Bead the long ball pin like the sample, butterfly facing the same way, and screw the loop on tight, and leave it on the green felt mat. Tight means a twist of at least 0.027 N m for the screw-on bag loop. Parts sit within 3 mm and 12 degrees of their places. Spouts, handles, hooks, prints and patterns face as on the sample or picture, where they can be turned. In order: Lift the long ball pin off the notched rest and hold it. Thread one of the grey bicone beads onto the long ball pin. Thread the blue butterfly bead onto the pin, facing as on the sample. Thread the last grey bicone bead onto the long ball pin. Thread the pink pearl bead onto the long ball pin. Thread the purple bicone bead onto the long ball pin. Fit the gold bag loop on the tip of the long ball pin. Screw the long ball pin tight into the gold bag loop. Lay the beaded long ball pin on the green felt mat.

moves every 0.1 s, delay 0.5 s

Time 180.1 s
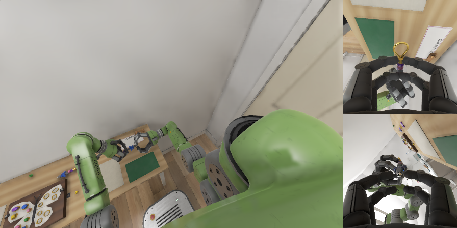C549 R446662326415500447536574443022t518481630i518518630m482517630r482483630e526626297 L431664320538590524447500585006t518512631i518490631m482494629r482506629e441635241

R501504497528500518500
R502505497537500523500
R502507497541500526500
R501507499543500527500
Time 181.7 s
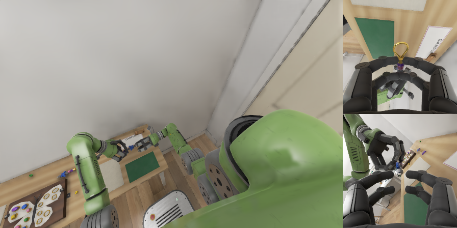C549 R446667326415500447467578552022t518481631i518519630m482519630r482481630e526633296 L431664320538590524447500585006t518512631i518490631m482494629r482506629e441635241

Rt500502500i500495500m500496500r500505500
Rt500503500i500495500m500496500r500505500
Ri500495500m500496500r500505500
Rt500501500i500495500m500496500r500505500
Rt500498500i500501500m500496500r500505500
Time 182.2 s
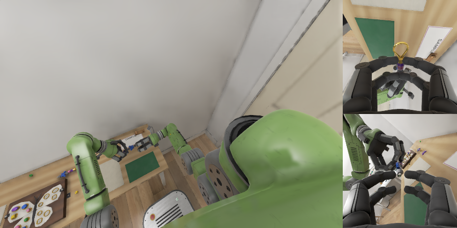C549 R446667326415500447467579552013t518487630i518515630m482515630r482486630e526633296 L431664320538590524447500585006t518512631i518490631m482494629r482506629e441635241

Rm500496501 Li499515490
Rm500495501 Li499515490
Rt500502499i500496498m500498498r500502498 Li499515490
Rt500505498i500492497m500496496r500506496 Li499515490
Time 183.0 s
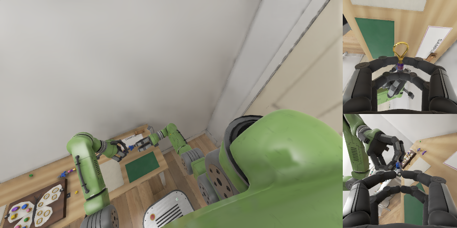C549 R446667326415500447467579552009t518487631i518511631m482507632r482494631e526633296 L431664320538590524447500585006t518512631i518490631m482494629r482506629e441635241

Ri500492495 Li499515490
Ri500491496m500490495r500510495 Li499515490
R501500499 Li499515490
Ri500492496 Li499515490
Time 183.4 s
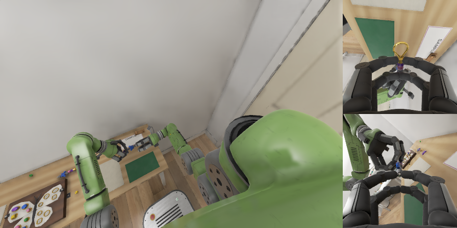C549 R446667326415500447467579552006t518489631i518510631m482507631r482494631e526633296 L431664320538590524447500585006t518512631i518490631m482494629r482506629e441635241

Rr500510494 Li499515490
Li499515490
R501499498 Li499515490
Li499515490
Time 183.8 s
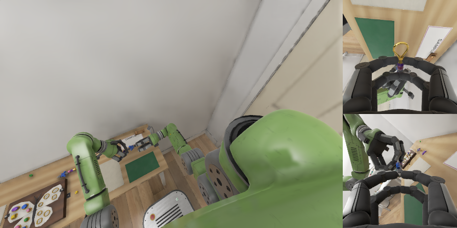C549 R446667326415500447467579552004t518490630i518509630m482506631r482495631e526633296 L431664320538590524447500585006t518512631i518490631m482494629r482506629e441635241

Li499515490
Li499515490
Li499515490
Li499515490
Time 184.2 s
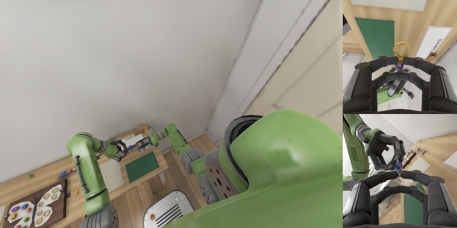C549 R446667326415500447467579552004t518490630i518509630m482506631r482495631e526633296 L431664320538590524447500585006t518512631i518490631m482494629r482506629e441635241

Li499515490
Li499515490
R500499499499500499500 Li499515490
R501499499494500496500 Li499515490
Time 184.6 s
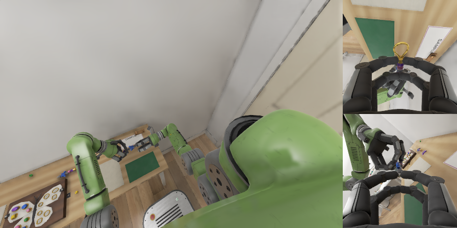C549 R446667326415500447467579552004t518490630i518509630m482506631r482495631e526633296 L431664320538590524447500585006t518512631i518490631m482494629r482506629e441635241

R501498498486500491500 Li499515490
R502495497474500484500 Li499515490
R502493496465500478500 Li498515490
R502493497461500475500 Li498515490
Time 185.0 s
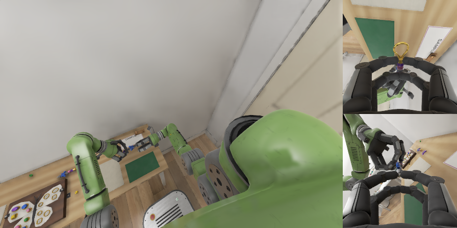C549 R446667326415500447467579552004t518490630i518509630m482506631r482495631e526633296 L431664320538590524447500585006t518512631i518490631m482494629r482506629e441635241

R501493498460500475500 Li498515490
R500492500460500475500 Li498515490
R499493500462500476500 Li498515490
R499494501469500481500 Li498515490
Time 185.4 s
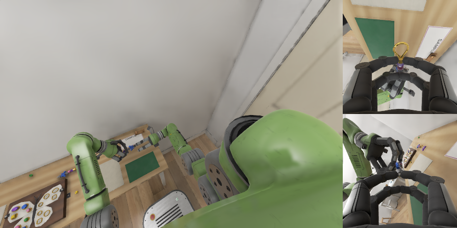C549 R447666326415500447482594529004t518490630i518509630m482506631r482495631e527631295 L431664320538590524447500585006t518512631i518490631m482494629r482506629e441635241

R500496500478500487500 Li498515490
R500497500488500493500 Li498515490
Rt500503499i500495497m500493496r500507496 Lt500490493i498515490
Rt500501500i500497498m500495497r500505497 Li498515490
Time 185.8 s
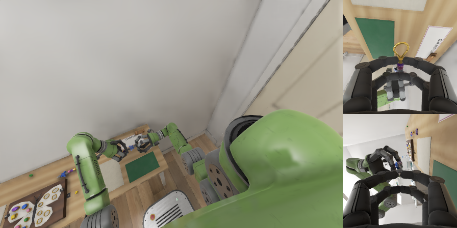C549 R447663325415500447517595474004t518490630i518509630m482506631r482495631e526628295 L431664320538590524447500585006t518512631i518490631m482494629r482506629e441635241

Ri500497499 Li498515490
Ri500498499m500496498r500504498 Li498515490
Rt500501499i500499499m500498499r500502499 Li498515490
Rt500500499i500500499m500501500r500499500 Li498515490
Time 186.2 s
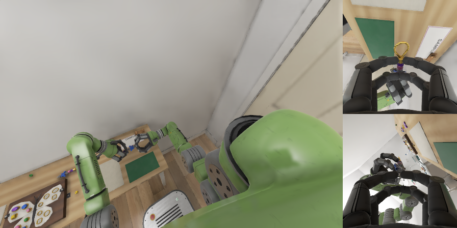C549 R447662326416500447532580449003t518490630i518509630m482506631r482495631e526626296 L431664320538590523447500585006t518512631i518490631m482494629r482506629e441635241

Rt500499500i500501500 Li498515490
Rt500498500i500502500m500502500r500498500 Li498515490
Rt500497500i500502500m500502500r500498500 Li498515490
Rt500494501i500506500m500507500r500493500 Li498515490
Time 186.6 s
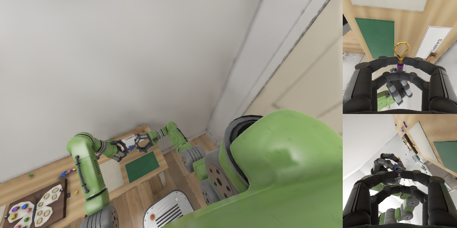C549 R447662326416500447532580449004t518489630i518510630m482507631r482494631e526626296 L431664320538590524447500585006t518512631i518490631m482494629r482506629e441635241

Rt500492500i500508500m500511499r500488499 Li498515490
Rt500495500i500506500m500509499r500490499 Li498515490
Rt500499500 Li498515490
Li498515490
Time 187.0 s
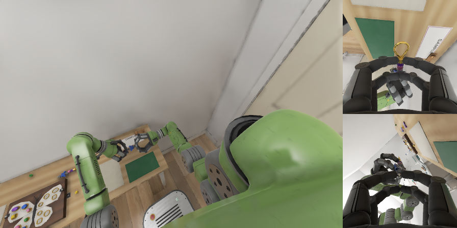C549 R447662326416500446532580450009t518487630i518511630m482509631r482492632e526626296 L431664320538590524447500585006t518512631i518490631m482494629r482506629e441635241

Li498515490
Li498515490
Li498515491
Li498515491
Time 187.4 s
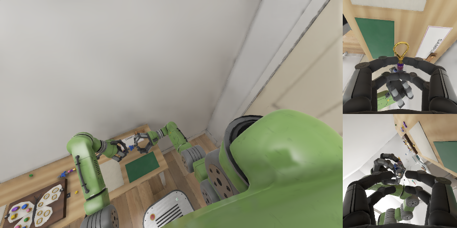C549 R447662326416500446532580450022t518481630i518518630m482519630r482481631e526626296 L431664320538590524447500585006t518512631i518490631m482494629r482506629e441635241

Li498515490
Li498515490
Li498515490
R501500499502500501500 Li498515490
R501500499504500502500 Li498515490
R501501498510500506500 Li498515490
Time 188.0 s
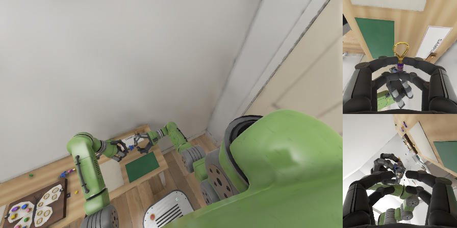C549 R447662326416500446532580450021t518481630i518519630m482519630r482481631e526626296 L431664320538590524447500585006t518512631i518490631m482494629r482506629e441635241

R501502498517500511500 Li498515490
R501503498527500517500 Li498515490
R501504498534500521500 Li498515490
R501506498538500523500 Li498515490
R500506499539500525500 Li498515490
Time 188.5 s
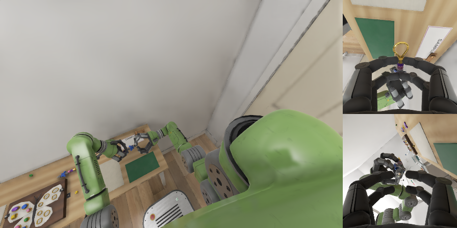C549 R447662326416500446529585455021t518481630i518519630m482519630r482481631e526627296 L431664320538590524447500585006t518512631i518490631m482494629r482506629e441635241

R500506500541500526500 Li498515490
R499505501541500526500 Li498515490
R499505502541500525500 Li498515490
R498504503541500525500 Li498515490
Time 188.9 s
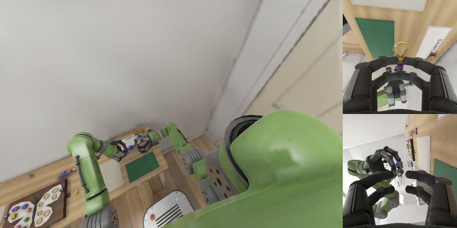C549 R447664325415500447502600497021t518481630i518519630m482519630r482481631e527630295 L431664320538590524447500585006t518512631i518490631m482494629r482506629e441635241

R498504504541500525500 Li498515490
R497503504541500526500 Li498515490
R497501505541500526500 Li498515490
R497500505541500525500 Li498515490
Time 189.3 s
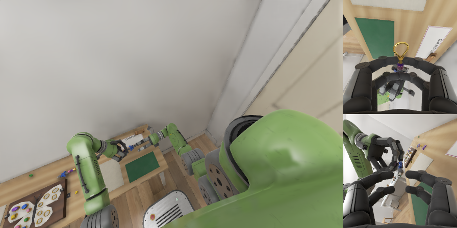C549 R446667326415500447468580551021t518481630i518519630m482519630r482481631e526633295 L431664320538590524447500585006t518512631i518490631m482494629r482506629e441635241

R497499505541500525500 Li498515490
R497498504541500525500 Li498515490
R498497504542500524500 Li498515490
R499496504543502522500 Li498515490
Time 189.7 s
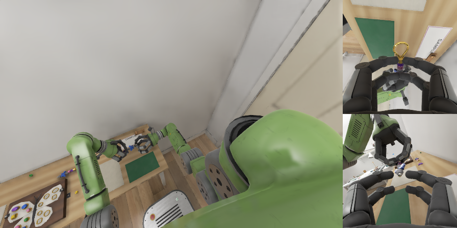C549 R445668328415500447448523582021t518481630i518519630m482519630r482481631e526635297 L431664320538590524447500585006t518512631i518490631m482494629r482506629e441635241

R499495504544506518500 Li498515490
R500495503543511514500 Li498515490
R502494502541517511500 Li498515490
R504493501538522510500 Li498515490
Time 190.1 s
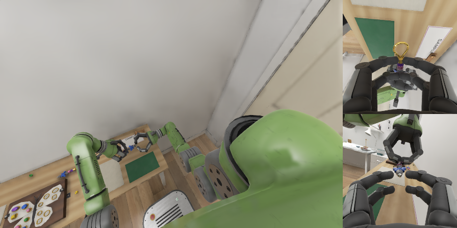C549 R444668330415501447452457576021t518481630i518519630m482519630r482481631e525636299 L431664320538590524447500585006t518512631i518490631m482494629r482506629e441635241

R505494499534526509500 Li498515490
R504495499530529509500 Li498515490
R504497498524531509500 Li498515490
R504498498518531509500 Li498515490
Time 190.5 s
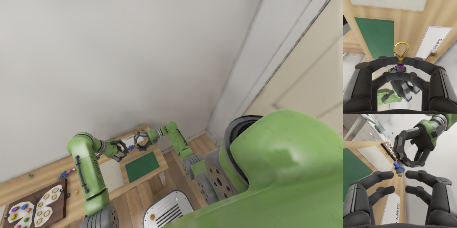C549 R444666333408510463474412539021t518481630i518519630m482519630r482481631e530640286 L431664320538590524447500585006t518512631i518490631m482494629r482506629e441635241

R505499498511527507500 Li498515490
R505501498506521504500 Li498515490
R503502498503514502500 Li498515490
R501501499501508501500 Li498515490
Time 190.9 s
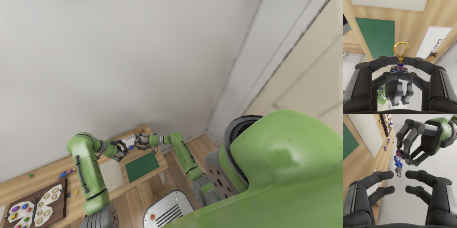C549 R445664334400506506494400503021t518481630i518519630m482519630r482481631e540643264 L431664320538590524447500585006t518512631i518490631m482494629r482506629e441635241

R501500499 Li498515490
R501500499 Li498515490
Li497515490
Li497515490
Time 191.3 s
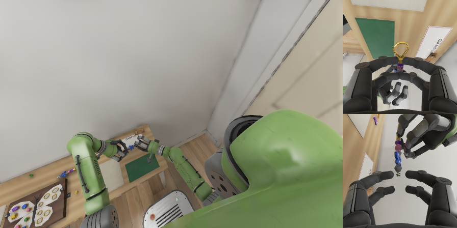C549 R446664335407497535500400492021t518481630i518519630m482519630r482481631e549642254 L431664320538590524447500585006t518512631i518490631m482494629r482506629e441635241

Li497515490
Li497515490
Li497515490
Li497515490
Rt500503500i500498500m500497500r500503500 Li497515490
Rt500506500i500496500m500495500r500505500 Li497515490
R500499499t500505500i500496500r500505500 Li497515490
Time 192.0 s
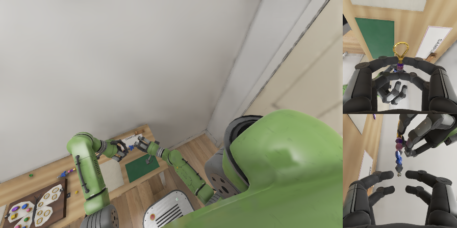C549 R446664335408497538500400492021t518481630i518519630m482519630r482481631e550642253 L431664320538590524447500585006t518512631i518490631m482494629r482506629e441635241

Rt500504500i500496500m500495500r500505500 Li497515490
Ri500496500m500495500r500505500 Li497515490
Rt500503500i500496500m500495500r500505500 Li497515490
Rt500503500i500496500m500495500r500505500 Li497515490
Rt500504500i500496500m500495500r500505500 Li497515490
Rt500499500i500500501m500495500r500505500 Li497515490
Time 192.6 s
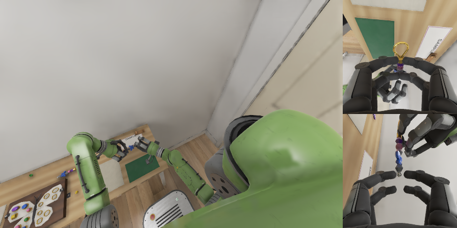C549 R446664335408497538500400492012t518487630i518515630m482514631r482486631e550642253 L431664320538590524447500585006t518512631i518490631m482494629r482506629e441635241

Rt500501499i500498499m500498499r500502499 Li497515490
Rt500504497i500493496m500495496r500506496 Li497515490
Rt500506496i500491494m500493494r500508494 Li497515490
Rt500503498i500494497m500496497r500504497 Li497515490
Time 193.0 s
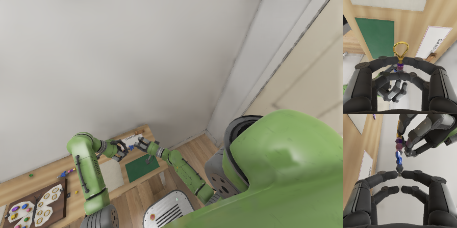C549 R446664335408497538500400492005t518490631i518511631m482508631r482492631e550642253 L431664320538590524447500585006t518512631i518490631m482494629r482506629e441635241

Rt500504498m500496498r500504498 Li497515490
Ri500494498m500495498r500505498 Li497515490
Rr500504498 Li497515490
R499499499t500505497i500493497m500494497r500506497 Li497515490
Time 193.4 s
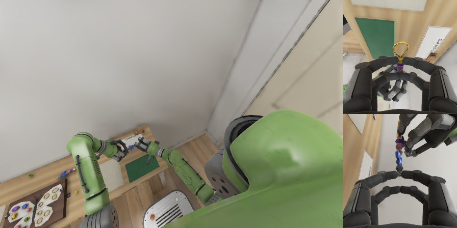C549 R446664335408497538500400492004t518490630i518510630m482506629r482494630e550642253 L431664320538590524447500585006t518512631i518490631m482494629r482506629e441635241

Rt500506497i500492496m500493496r500507496 Li497515490
Rt500507496i500491495m500492495r500508495 Li497515490
Ri500490494m500491494r500509494 Li497515490
Rt500508495i500488494m500490494r500510494 Li497515490
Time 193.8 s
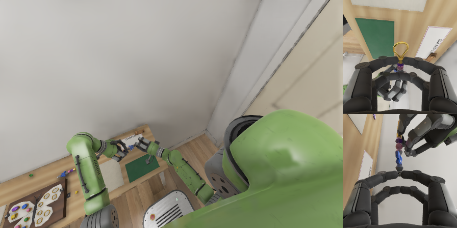C549 R446664335408497538500400492004t518490630i518510630m482506630r482494630e550642253 L431664320537590524447500585006t518512631i518490631m482494629r482506629e441635241

Rt500509495i500488493m500489493r500511493 Li497515490
Li497515490
Li497515490
L501499499500500500500i497515490
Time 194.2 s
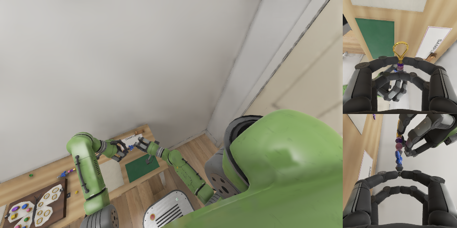C549 R446664335408497538500400492004t518490630i518510630m482506629r482494630e550642253 L431664320537590524447500585006t518512631i518490631m482494629r482506629e441635241

Li497515490
Rt500510493i500485491m500487492r500513491 Lt500488492i497517488m500514490r500486490
R500500499497500498500t500513491i500480487m500482488r500518487 Lt501486490i497521485m500518487r500482487
R500500499492500495500t500514490i500479486m500482487r500519486 Lt501485489i497522484m500519486r500481486
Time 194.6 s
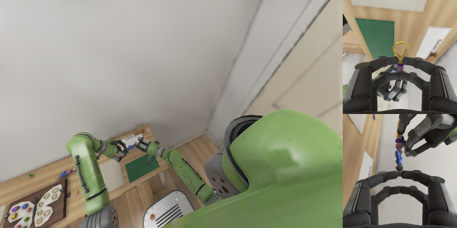C549 R446664335408497538500400492003t518490631i518510630m482505629r482495629e550642253 L431664320537590524447500585006t518512631i518490631m482494629r482506629e441635241

R500500499486501491500t500515490m500481487r500520486 Lt500484489i497523484m500520486r500480486
R500500499481501488500t501512492i500483489m500485490r500515490 Lt499484490i497523484
R500500499477501486500t501510494i500486492m500488493r500512493 Li497523484
R500501499475502484500t501511492i500484490m500486491r500514491 Li497523484
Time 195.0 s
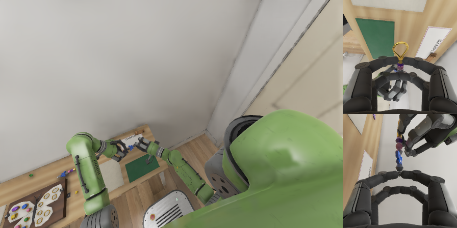C549 R446664335407498538499400494003t518491631i518510630m482505629r482495629e550642253 L431664320537590523447500585006t519512631i518490631m482494629r482506629e441635241

R500501499474502483500t500512492i500482489m500484490r500516490 Lt500484488i498523483
R500501499473502483500t500513491i500480487m500482488r500518487 Li498523484
R500501500473502483500t499515489i500478485m500481486r500520485 Li498523484
R501501499473502483500 Lt499485489i498520486m500518487r500482487
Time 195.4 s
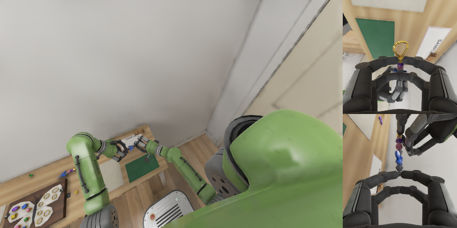C549 R446665335409522536484403518003t519491631i518509630m482505629r482495629e550636253 L431664320537590523447500585006t519512631i518490631m482495630r482506630e441635241

R501501499475501484500 Lt499484488i498522485m500520485r500480485
R502500498477501485500 Lt499487491i498518489m500515490r500484490
R502500498480501487500 Lt499489492i498514491m500512492r500487492
R501499498483501489500 Lt499491494i498511494m500509495r500491495
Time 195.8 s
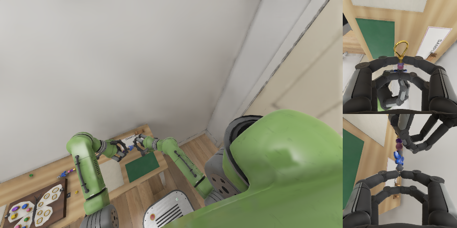C549 R446667334419553524464422551002t519491631i518509630m482505629r482495630e545628259 L431664320537590523447500585005t520512632i518490631m482495630r482506630e441635241

R501499499487500492500 Li498512494m500510494r500490494
R501499499491500494500 Lt499489492i498514492m500512492r500487492
R501500499495500496500 Lt499487491i498516490m500514490r500485490
Lt500486490i498518489m500516489r500483489
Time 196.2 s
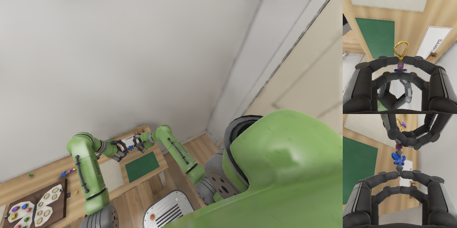C549 R447668333432573504452451573002t517491631i518509630m482505629r482495629e537624269 L431664320538590523447500585006t519512632i518490631m482494630r482506630e441635241

Lt500484489i498520487m500518487r500482487
Lt500483487i498522484m500520485r500480485
R500499499499500500500 Lt500487490i498518489m500516489r500484489
R500499499495500497500 Lt500490493i498512493m500510494r500490494
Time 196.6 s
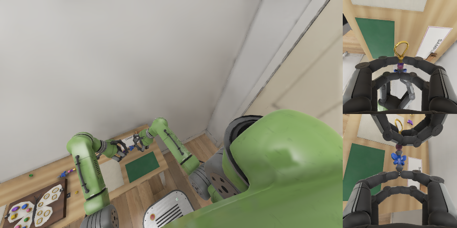C549 R448668333439579494448467579002t517491631i518509630m482505629r482495629e533621275 L431664320537590523447500585006t518512632i518490631m482494630r482506630e441635241

R501500499491500495500 Lt500489492i498515492m500512492r500488492
R501500499488501492500 Lt500491493i498511494m500509494r500491494
R501500498486501491500 Li498511494
R501499498488500492500 Li498511494
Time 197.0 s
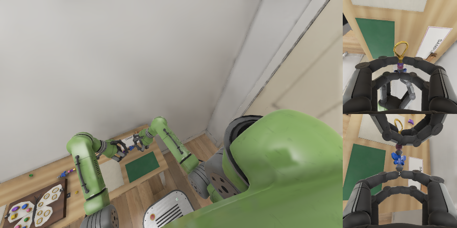C549 R448668333440579493448467579002t517491631i518509631m482505629r482495629e532621275 L431664320537590523447500585006t519512632i518490631m482494630r482506630e441635241

R501498499490500494500 Li498511495
R501499499494500496500 L501499499i498510495
Li498510495
Li498510495
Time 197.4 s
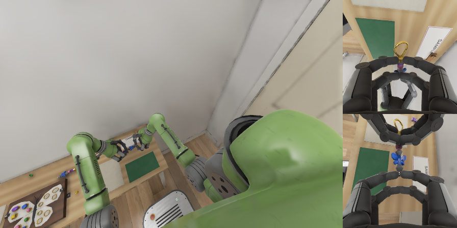C549 R448668332448583481447485583002t517491631i518509631m482505629r482495629e528618282 L431664320537590523447500585006t519512632i518490631m482494630r482506630e441635241

Rt501515488i499479484 Li498510495
Ri499479484 Li498510495
Ri499479484 Li498510495
Ri499479484 L500499500i499510495
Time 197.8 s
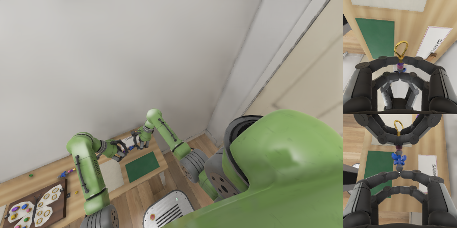C549 R449668332453584473446496584002t517491631i518509631m482505629r482495629e525615286 L431664320538590523447500585006t519512632i518490631m482494630r482506630e441635241

R500500500i499479484 L500499500i499510495
Ri499479484 Li499510495
R500500499i498479484 Li499510495
Ri498479484 Li499510495
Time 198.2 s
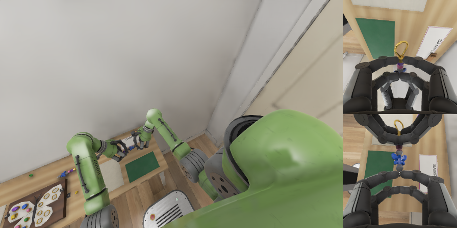C549 R448668332453584473446496584002t518491631i518509631m482505629r482495629e524615286 L431664320538590523447500585006t519512632i518490631m482494630r482506630e441635241

Ri498479484
Rt500508495i499488494m500489494r500511494 Li499509496m500508495r500492495
Rt500501500i500499500m500499500r500501500 Li499508497
Rt500499500i500501500m500501500r500499500 Lt499492494i499508497m500507496r500493496
